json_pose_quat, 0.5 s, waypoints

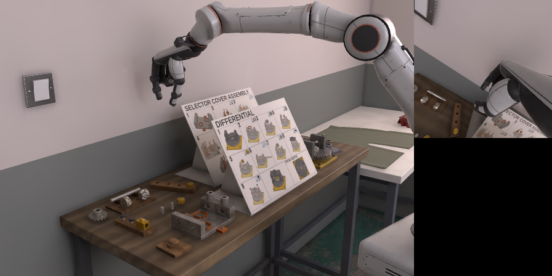R 809 312 1184, 17 4 -98, 96 21 17, 21, tips 21 36 177, 21 96 178, 9 61 105, -14 57 94, -31 56 84. Base. Camera -336 1007 1457, 77 -57 -29, -60 -80 -2
{"arm": {"position": [0.809, 0.312, 1.184], "rotation": [0.055, 0.623, 0.777, 0.068], "gripper": 0.021, "thumb": [0.021, 0.036, 0.177], "index": [0.021, 0.096, 0.178], "middle": [0.009, 0.061, 0.105], "ring": [-0.014, 0.057, 0.094], "little": [-0.031, 0.056, 0.084]}, "base": [0.000, 0.000, 0.000]}

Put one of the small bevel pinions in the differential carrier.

{"arm": {"position": [0.812, 0.389, 1.113], "rotation": [0.045, 0.625, 0.778, 0.051], "gripper": 0.022, "index": [0.022, 0.097, 0.179], "middle": [0.009, 0.062, 0.105], "ring": [-0.015, 0.057, 0.093], "little": [-0.030, 0.056, 0.084]}}
